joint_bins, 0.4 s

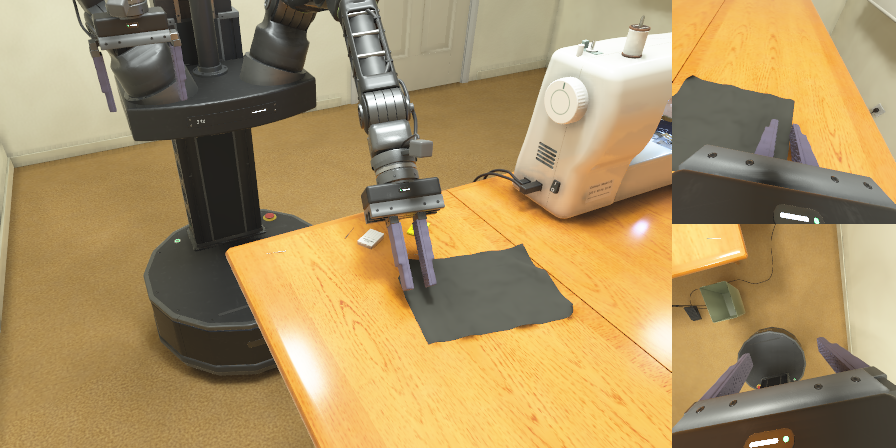R joints -13 -6 0 123 -21 69 22, 374 -196 192, 0 0 -100, 0 -100 0, 110. L joints -9 68 -6 54 -24 15 8, 848 81 35, 71 -15 -69, -21 -98 -1, 22. Torso joints 464. Camera 1330 -266 541, -75 34 -57, 42 91 -1

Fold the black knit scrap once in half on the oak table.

128 128 128 128 128 128 128 255 127 134 123 130 128 113 133 52 128
